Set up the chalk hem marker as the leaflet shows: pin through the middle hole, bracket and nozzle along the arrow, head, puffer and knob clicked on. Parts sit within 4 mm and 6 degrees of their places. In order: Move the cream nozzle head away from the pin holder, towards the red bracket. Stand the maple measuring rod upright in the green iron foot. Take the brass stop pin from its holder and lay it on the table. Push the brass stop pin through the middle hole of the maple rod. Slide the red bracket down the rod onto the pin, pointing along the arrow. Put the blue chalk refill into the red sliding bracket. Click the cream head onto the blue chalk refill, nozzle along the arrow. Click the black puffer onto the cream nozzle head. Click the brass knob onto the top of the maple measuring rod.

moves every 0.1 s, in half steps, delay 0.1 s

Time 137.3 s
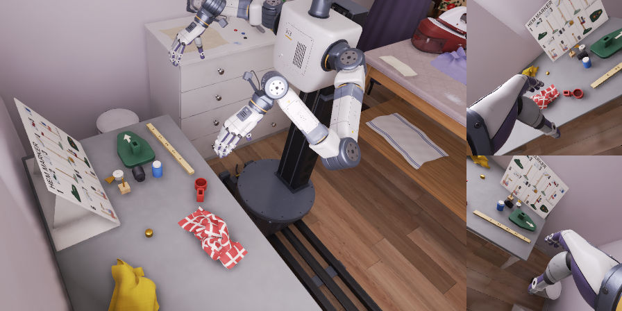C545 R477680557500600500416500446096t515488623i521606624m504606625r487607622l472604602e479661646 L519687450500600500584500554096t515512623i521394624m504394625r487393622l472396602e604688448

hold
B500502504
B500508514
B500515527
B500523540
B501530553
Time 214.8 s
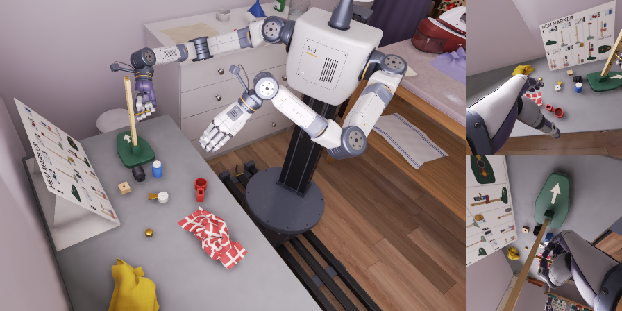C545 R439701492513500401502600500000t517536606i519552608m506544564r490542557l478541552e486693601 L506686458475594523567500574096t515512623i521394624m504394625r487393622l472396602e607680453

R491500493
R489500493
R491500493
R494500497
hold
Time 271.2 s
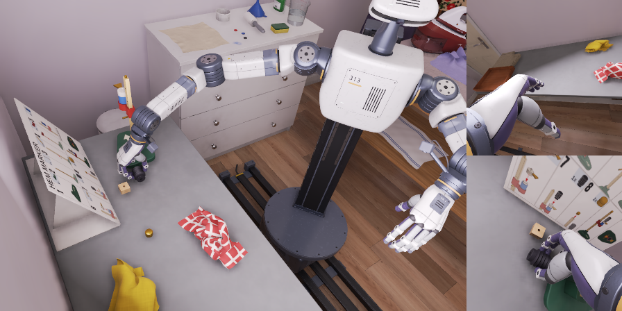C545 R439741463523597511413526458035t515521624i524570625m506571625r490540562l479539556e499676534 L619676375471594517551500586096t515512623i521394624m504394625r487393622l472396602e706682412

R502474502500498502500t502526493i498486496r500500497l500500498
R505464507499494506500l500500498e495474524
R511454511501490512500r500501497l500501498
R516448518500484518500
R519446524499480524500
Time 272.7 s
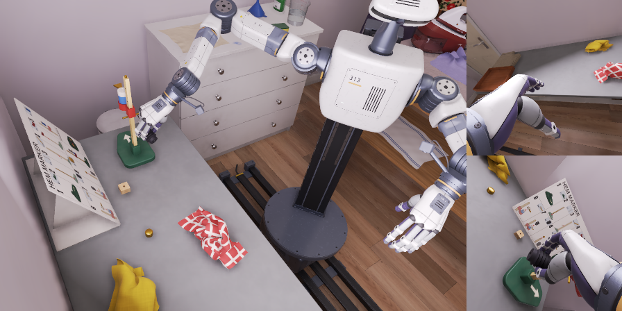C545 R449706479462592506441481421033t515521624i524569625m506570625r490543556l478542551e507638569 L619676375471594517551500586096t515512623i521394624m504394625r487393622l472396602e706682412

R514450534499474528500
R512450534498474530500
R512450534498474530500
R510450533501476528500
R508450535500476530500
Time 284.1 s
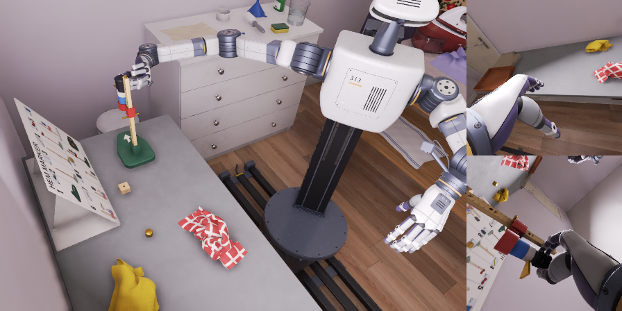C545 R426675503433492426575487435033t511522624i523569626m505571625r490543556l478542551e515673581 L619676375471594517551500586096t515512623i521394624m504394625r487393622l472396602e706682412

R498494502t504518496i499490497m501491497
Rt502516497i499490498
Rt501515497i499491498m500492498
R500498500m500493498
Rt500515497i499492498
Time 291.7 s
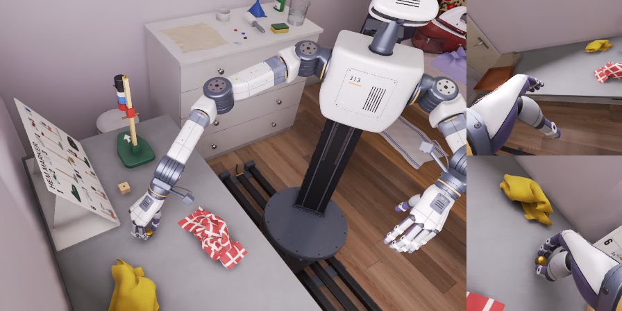C545 R458743404500600500433500426018t515527625i524560626m506561626r490540566l479539560e506676496 L619676375471594517551500586096t515512623i521394624m504394625r487393622l472396602e706682412

Rr500500497
R500500500t502515496i499492497m500493497r500500497l501500497
R500498500t502519494i498490496m499491496
R500496500i498489497m499490496r500500497
R500492500t502520494r500500497l500500498
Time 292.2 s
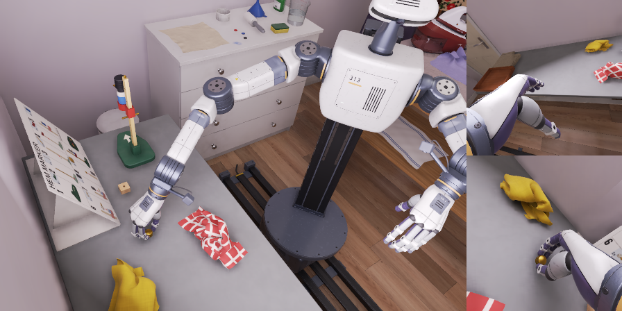C545 R458743404500600500433500426016t515530624i524560625m506561625r490540561l480539555e506676496 L619676375471594517551500586096t515512623i521394624m504394625r487393622l472396602e706682412

R500486502i498489497l500500498
R497472506r500501498l500500498
R492456513r500501498l500501498e485474524
R486438529498502500500e475464541
R481428542500504500500
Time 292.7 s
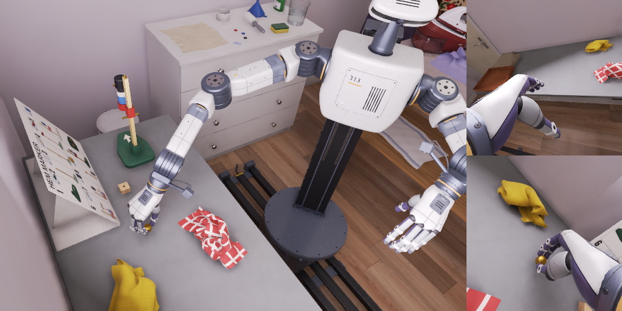C545 R458736405500600500433500426016t515530624i524560626m506561625r491541557l479540552e504673499 L619676375471594517551500586096t515512623i521394624m504394625r487393622l472396602e706682412

R477420554500506498500r499501499l500501499
R474414561500506498500
R472414565498506500500
R472416563498506500500r500502499l500501500
R472414565500506498500
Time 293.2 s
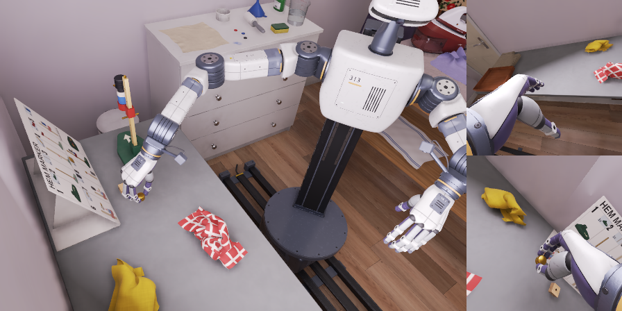C545 R451715420500600499429499430016t515530624i524560626m506561625r490542556l478541551e498664514 L619676375471594517551500586096t515512623i521394624m504394625r487393622l472396602e706682412

R474416565500506498500
R472414567500506500500
R474418567500506500500
R472416567500506500500
R474418567500506500500
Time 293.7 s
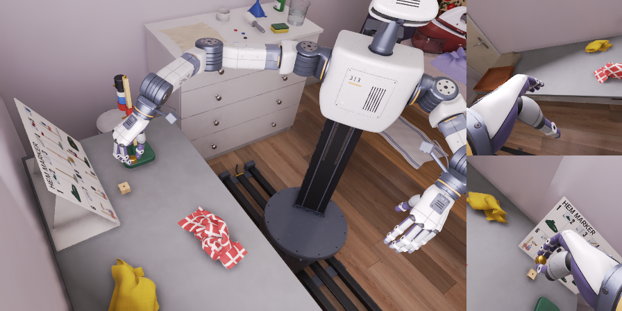C545 R444693438500600498425499434016t515530624i524560626m506561625r490543556l478542551e496657529 L619676375471594517551500586096t515512623i521394624m504394625r487393622l472396602e706682412

R474418567500506498500e502474536 Le502500500
R473420569500506498500
R475420572500508500500
R475422572500506500500
R475424574500506500500
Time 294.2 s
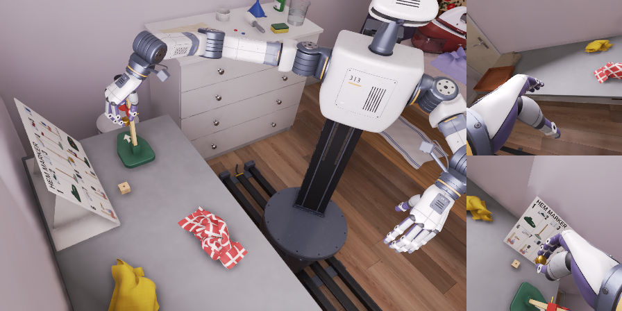C545 R437671456500600498421499439016t515530624i524560626m506561625r490543556l478542551e496652538 L619676375471594517551500586096t515512623i521394624m504394625r487393622l472396602e707682412

R477426576500506500500
R478430582500506500500
R482438584500506500500
R487454587500506500500
R494470586500506500500
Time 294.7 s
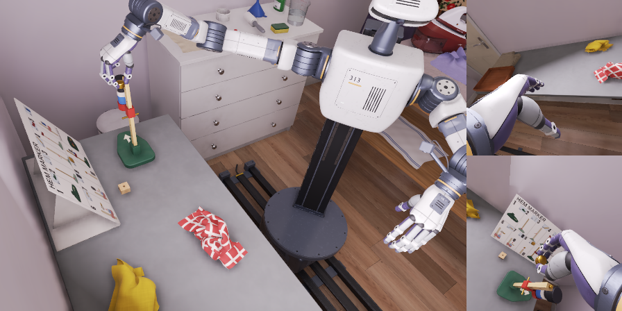C545 R432655474500600497418498442016t515530624i524560626m506561625r490543556l478542551e497649544 L619676375471594517551500586096t515512623i521394624m504394625r487393622l472396602e707682412

R497490572500506500500
R500504550
R501514526
R501516508
R500512500
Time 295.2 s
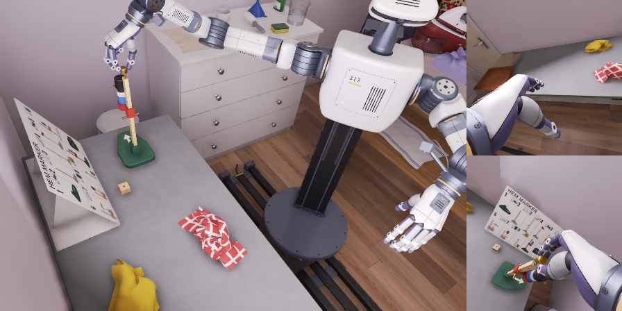C545 R431652490500600497416498446016t515530624i524560626m506561625r490543556l478542551e499650554 L619676375471594517551500586096t515512623i521394624m504394625r487393622l472396602e707682412

R500508498
hold
hold
Rt503520494i497488496m500492497
hold
hold
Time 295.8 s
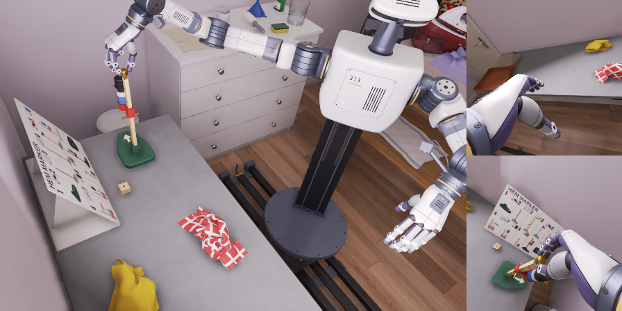C545 R431654490500600497416498446016t515530624i524560626m506561625r490543556l478542551e499651555 L619676375471594517551500586096t515512623i521394624m504394625r487393622l472396602e707682412

R502500502
hold
R502502504
R500504502
R500508502
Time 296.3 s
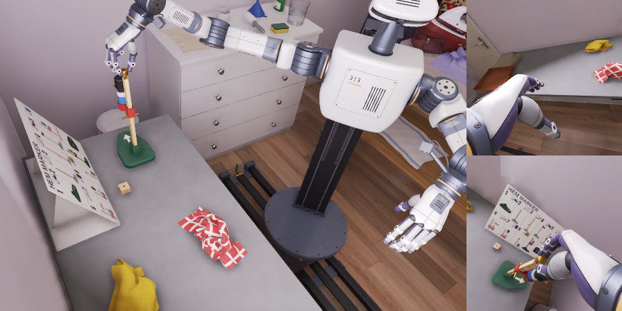C545 R431655491500600497416498445016t515530624i523560626m506561626r490543556l478542551e500651556 L619676375471594517551500586096t515512623i521394624m504394625r487393622l472396602e707682412

R500512500
R502512500
R502508500
R500504500
hold
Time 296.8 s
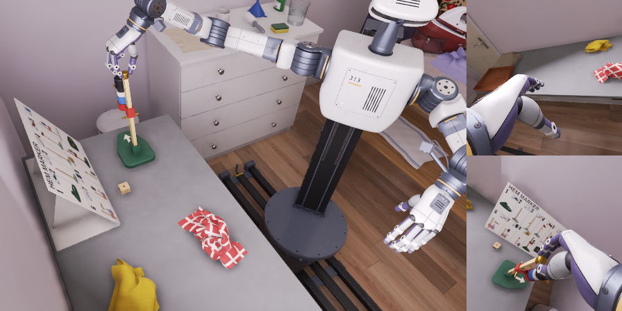C545 R432657491500600497416498446016t515530624i523560626m506561626r490543556l478542551e500651558 L619676375471594517551500586096t515512623i521394624m504394625r487393622l472396602e707682412

hold
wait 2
R500504500t504528489i498484493m500488494
R500508500t504531487i497482492m500486493
R500512500t504532486i497481492m500485493
R500516500t504532487m499485494
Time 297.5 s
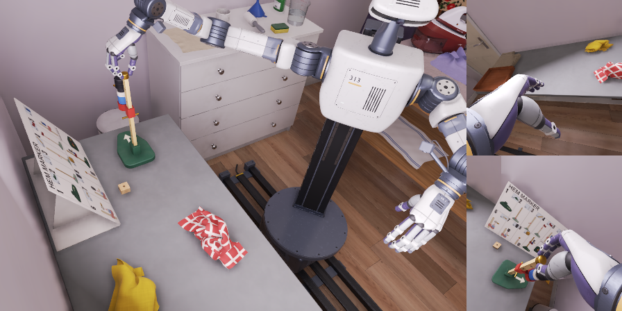C545 R432658491500600497416498445015t515530624i524559626m506561625r490543556l478542551e500651558 L619676375471594517551500586096t515512623i521394624m504394625r487393622l472396602e707682412

R500520502
R498522502
hold
hold
R494520501
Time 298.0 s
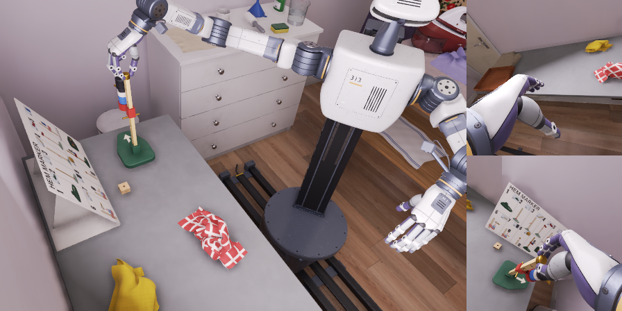C545 R432658491499600496416497445014t515530624i525559626m506561625r490543556l478542551e501652559 L620676375471594517551500586096t515512623i521394624m504394625r487393622l472396602e707682412

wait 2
R494512501t504527490i496485494m500487495
R494506501t504523492i497487495m500489496
R494498501t503520494i497488496m500491497
R496492502t503518494i497489496
Rt503517495i497489496m499492497
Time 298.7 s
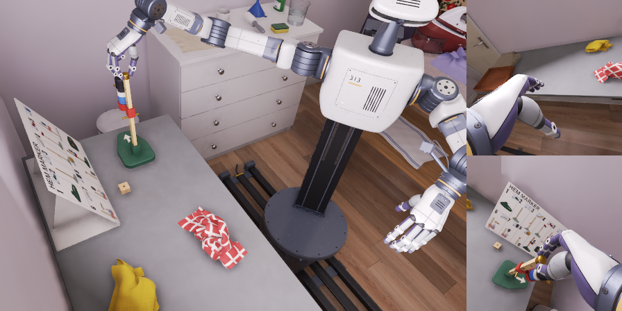C545 R432658491500600497416498445015t515530624i525559626m507561626r490543556l478542551e500651558 L619676375471594517551500586096t515512623i521394624m504394625r487393622l472396602e707682412

Rt503516495i498489496
R502494500i498490497m499493497
Rt502515496m500493497
hold
Rt502514496
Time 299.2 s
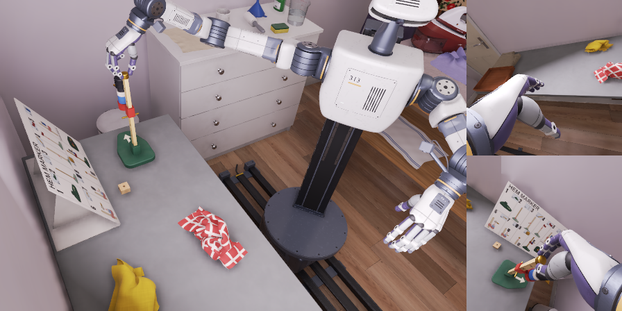C545 R431657491500600497416498445016t515529625i524560626m506561626r490543556l478542551e500651558 L619676375471594517551500586096t515512623i521394624m504394625r487393622l472396602e706682412

Ri499491497
R502496500m500494498
hold
Ri498491497
R500500500
R500502500
Rt502511498i498493498m499495498
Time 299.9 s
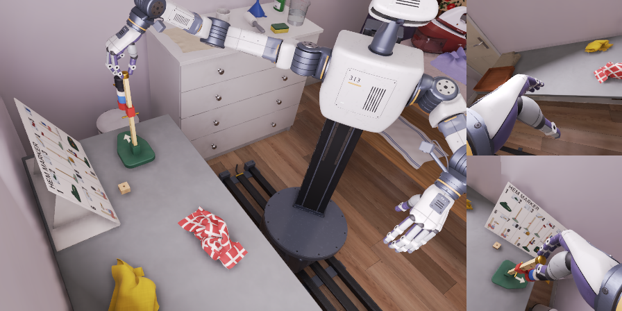C545 R431657491500600497416498445016t515529625i524559626m507561626r490543556l478542551e500651558 L619676375471594517551500586096t515512623i521394624m504394625r487393622l472396602e706682412

R502500500500502500500t501504499i499498499m500498499
Rt500499500i500501500m500501500
Rt500497500i500503500m500503500
Rt500495500i500505500m500505500
Rt500489499i500514499m500513499r500498504l501498502
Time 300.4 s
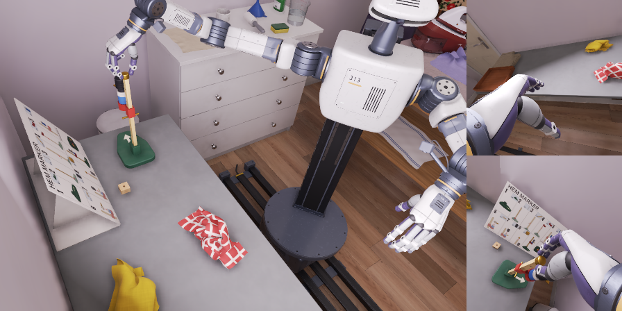C545 R432657491500600497416498446021t515526625i524562626m507563626r490543556l478542551e500651558 L619676375471594517551500586096t515512623i521394624m504394625r487393622l472396602e707682412

Rt500494499i500511499m500510499l501497503
R500494500t500498499m500506499r500498507l500498505
R500486500t500502500i499501500l500499504
R498472504m500499500r500500504
R497462510r500500502l501500502
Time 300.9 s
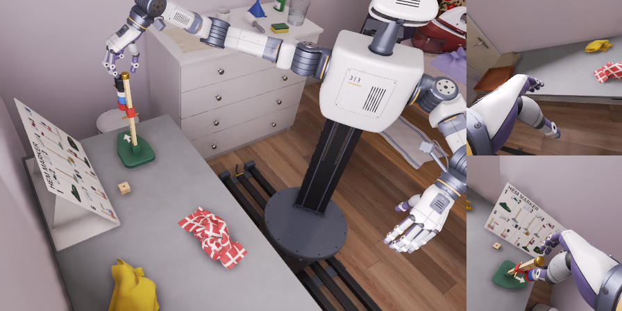C545 R432655491500600497416498446038t515520624i524573625m507573625r490540563l478539556e500651557 L619676375471594517551500586096t515512623i521394624m504394625r487393622l472396602e707682412

R491460527r500500502
R482468548r500500502l500500502
R471480575l500500502
R467492593
R466498595
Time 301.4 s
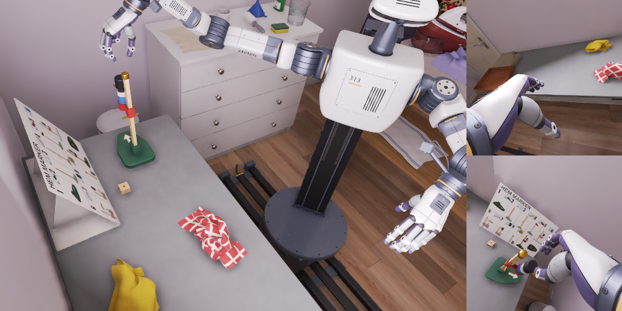C545 R427648503500600497416498446037t515521624i523573625m507573625r490541566l479539559e499650555 L619676375471594517551500586096t515512623i521394624m504394625r487393622l472396602e707682412

R470500583
R479500558
R486500535
R494500515
hold
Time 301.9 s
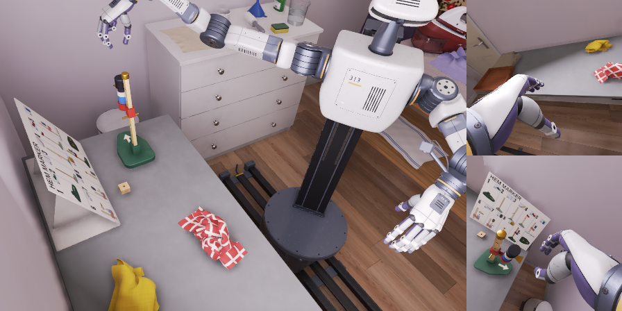C545 R421648519500600497416498446037t515521624i523573625m507573625r490541566l479539559e500650558 L619676375471594517551500586096t515512623i521394624m504394625r487393622l472396602e707682412

R500500502
hold
hold
hold
hold
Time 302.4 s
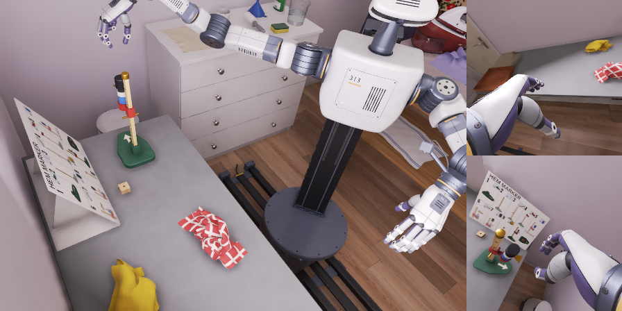C545 R421648520500600497416498446037t515521624i523573625m507573625r490541566l479539559e500650558 L619676375471594517551500586096t515512623i521394624m504394625r487393622l472396602e707682412

hold
hold
hold
hold
hold
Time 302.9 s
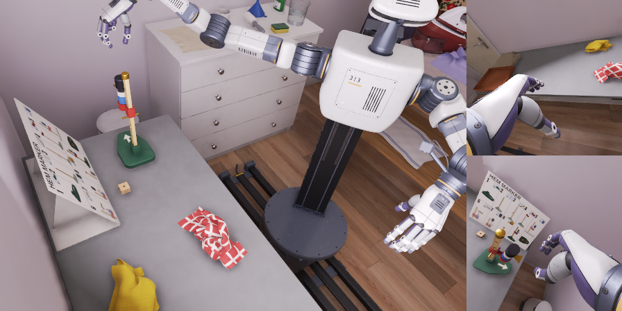C545 R421648519500600497416498446037t515521624i523573625m507573625r490541566l479539559e500650558 L619676375471594517551500586096t515512623i521394624m504394625r487393622l472396602e707682412

done
